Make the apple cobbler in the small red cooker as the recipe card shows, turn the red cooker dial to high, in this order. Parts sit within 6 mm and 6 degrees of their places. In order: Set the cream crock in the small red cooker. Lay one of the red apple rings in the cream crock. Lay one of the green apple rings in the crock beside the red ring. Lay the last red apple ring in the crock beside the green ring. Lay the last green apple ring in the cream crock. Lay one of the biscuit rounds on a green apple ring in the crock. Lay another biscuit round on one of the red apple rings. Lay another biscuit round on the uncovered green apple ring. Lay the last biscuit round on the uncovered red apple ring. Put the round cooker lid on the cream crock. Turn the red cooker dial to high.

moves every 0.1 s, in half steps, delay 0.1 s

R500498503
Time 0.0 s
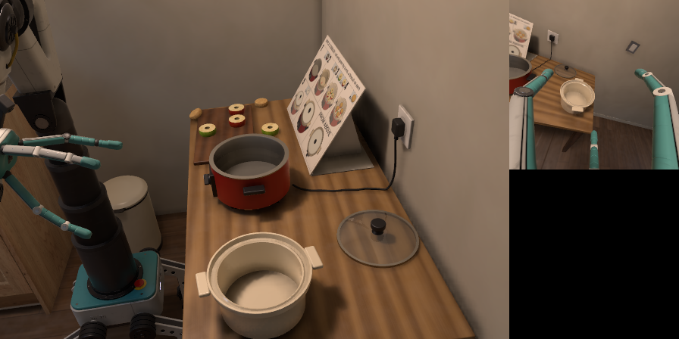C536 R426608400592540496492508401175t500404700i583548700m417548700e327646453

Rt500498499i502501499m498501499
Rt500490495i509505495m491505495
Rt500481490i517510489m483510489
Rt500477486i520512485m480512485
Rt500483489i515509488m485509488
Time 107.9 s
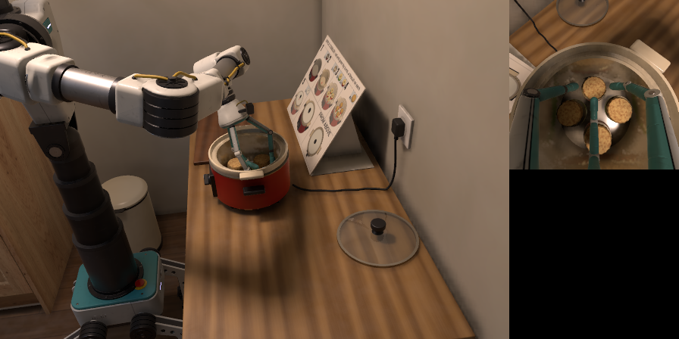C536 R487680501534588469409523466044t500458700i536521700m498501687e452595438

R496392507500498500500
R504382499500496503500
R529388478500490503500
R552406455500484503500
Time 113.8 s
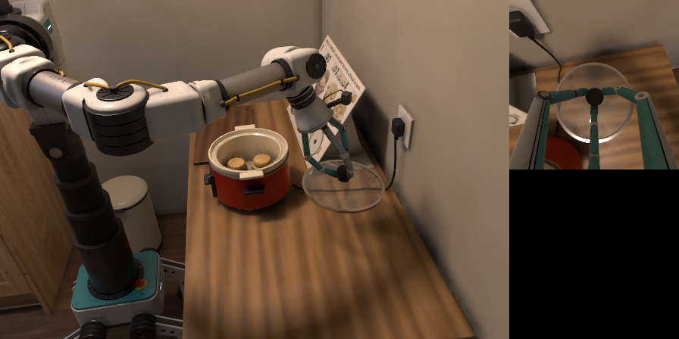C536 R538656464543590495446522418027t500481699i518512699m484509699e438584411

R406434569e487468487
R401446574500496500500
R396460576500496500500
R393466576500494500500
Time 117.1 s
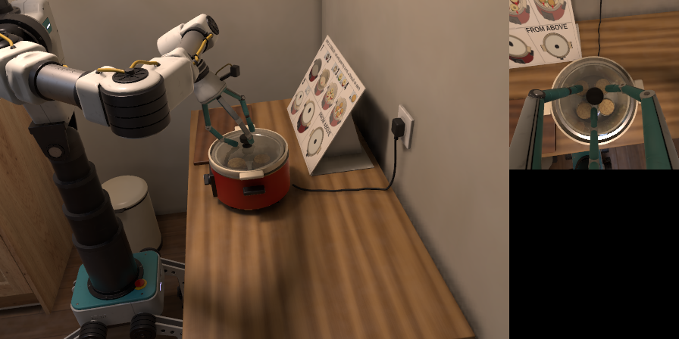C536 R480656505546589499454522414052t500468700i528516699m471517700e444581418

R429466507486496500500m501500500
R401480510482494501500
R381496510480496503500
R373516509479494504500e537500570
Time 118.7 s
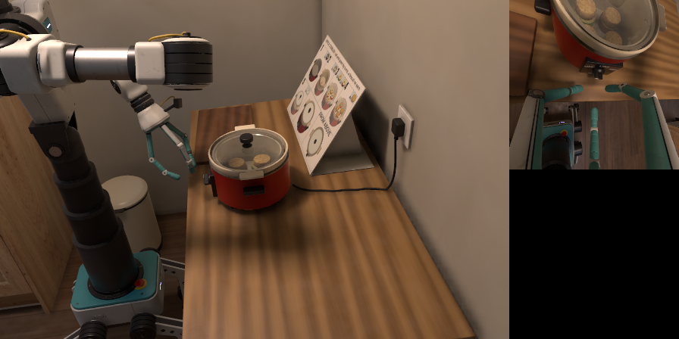C536 R437680506543586473463490408052t500468700i528516699m472517700e459584463

R509504494
R519512485
R529520475
R532522472
R530518474
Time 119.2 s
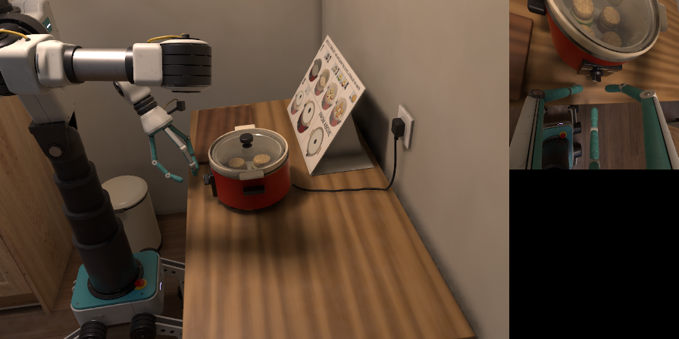C536 R440682504543586473463490408052t500468700i528516699m472517700e458584459

R524514476
R517506480
R512500486
R506492492
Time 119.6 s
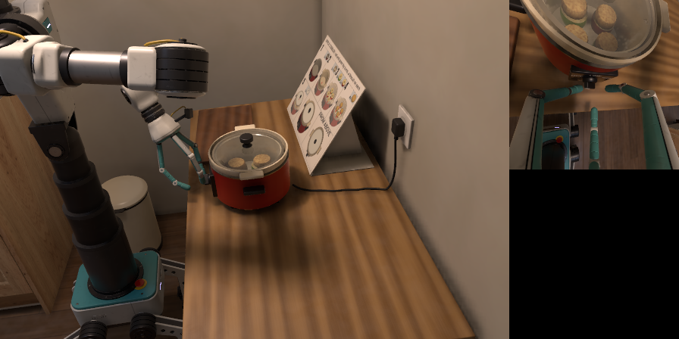C536 R445685499543586473463490408052t500468700i528516699m472517700e457583452

R501488496
R499484496
R499484496
R499486496t500502499
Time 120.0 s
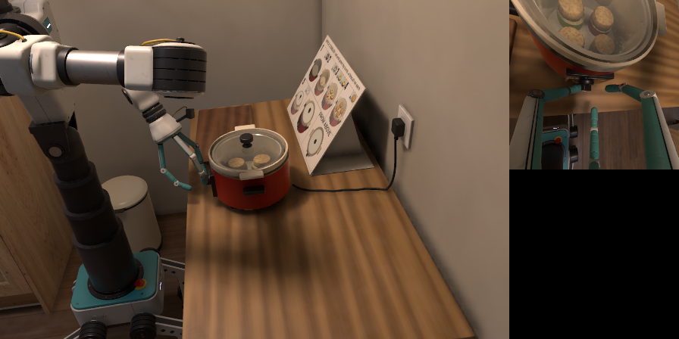C536 R446684498543586473463490408053t500466700i528516699m472517700e457582450

R499488496
R500488494t500503499
R499488493
R499490490t500503500
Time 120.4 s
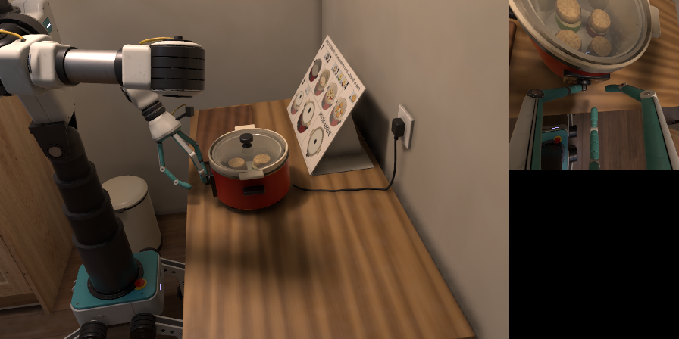C536 R446682497543586473463490408053t500466699i528516699m472517700e456581448

R499492490t500504500
R499494487
R499496487t500505499e496486487
R499498487t500504499e495490489
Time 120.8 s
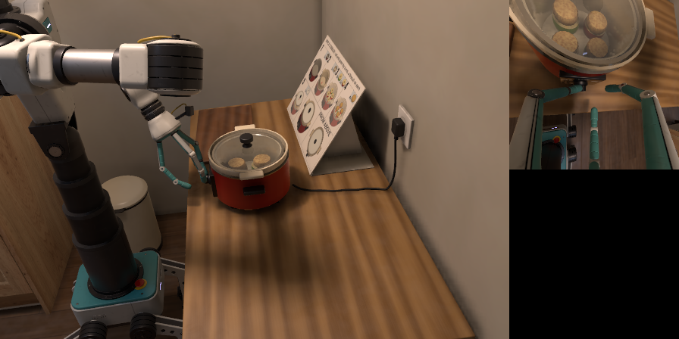C536 R446681495543586473463490408053t500466700i528516699m472517700e456579446

R499498490e496492484
R499500493
hold
hold
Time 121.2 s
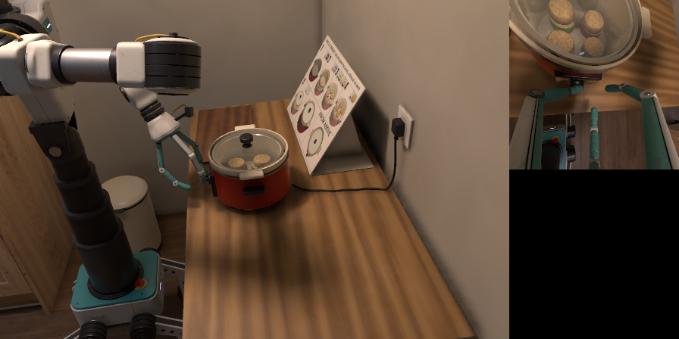C536 R446680493544586474463490408052t500468699i528516699m472517700e455578445

R499500499497500500500t500503500
hold
hold
R487490507t500501500i503502500m497501500
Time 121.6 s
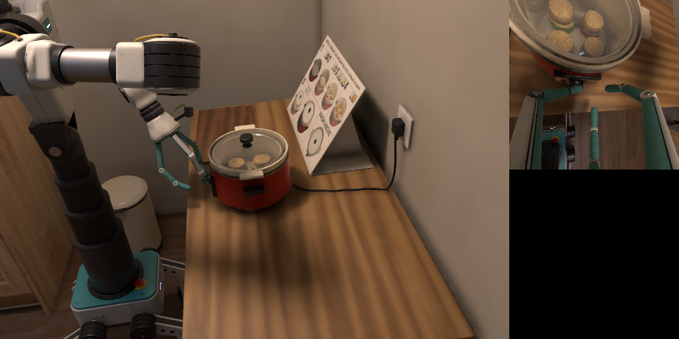C536 R446680493544586473464490407053t500467699i528516699m472517700e455578445

R477478517t500494500i508505500m492504500
R467454526501498501500t500485500i512507500m488507500
R464434535504496501500t500482500i514508500m486508500
R467414535507492504500t500483500i515508500m486508500
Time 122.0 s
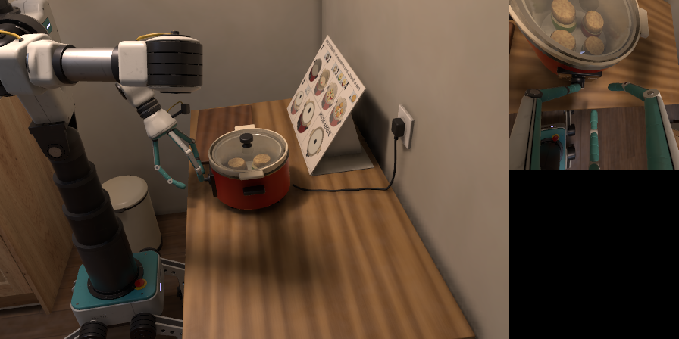C536 R444677495543586473464490407070t500459699i536521699m464521700e456577448

R473402535510490504500t500484500i515508500m486508500
R478392532510488504500t500484500i515508500m485509500e485424473
R481390529513486504500t500489500i510506500e475420466
R481388529513486504500
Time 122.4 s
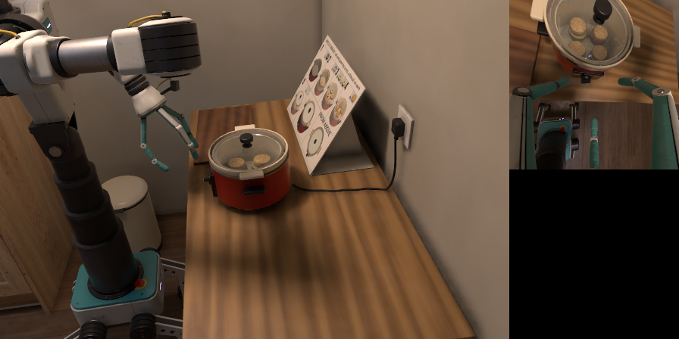C536 R439664500543588479468493405109t500438699i553530700m447530700e455568447

R484390529513486504500
R484400527510488504500
R487412524508490503500
R490430521507492502500
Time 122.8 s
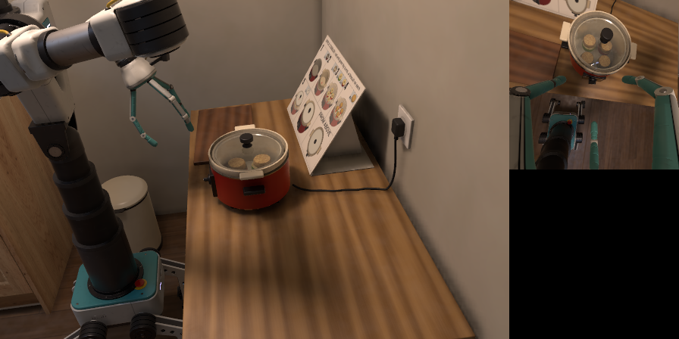C536 R436644506542590490477500403126t500431700i560535700m440535700e451555441

R493446515507494502500
R494468511504496501500
hold
hold
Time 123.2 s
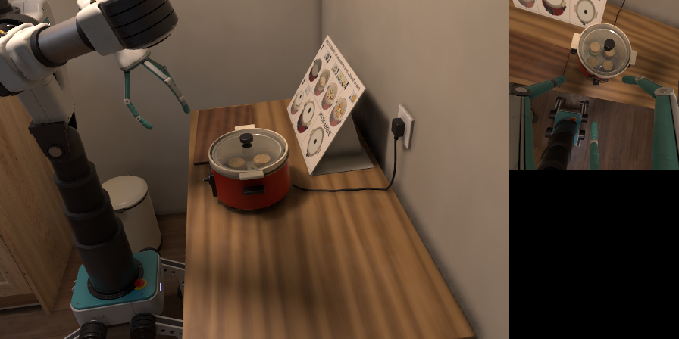C536 R435634509541591496481504402126t500431700i560535700m440535700e448550437

R497498503
hold
hold
hold
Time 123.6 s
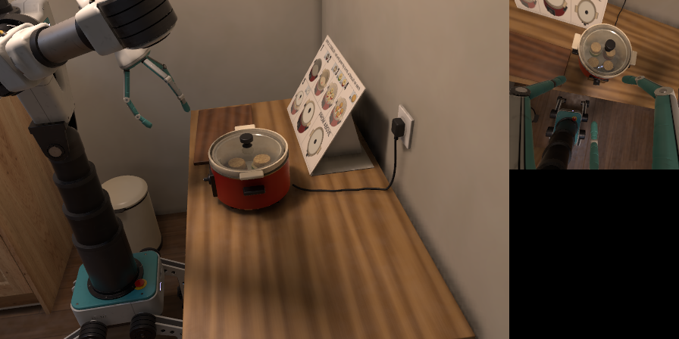C536 R435633509541591496481504402126t500431700i560535700m440535700e448550437

hold
hold
hold
hold
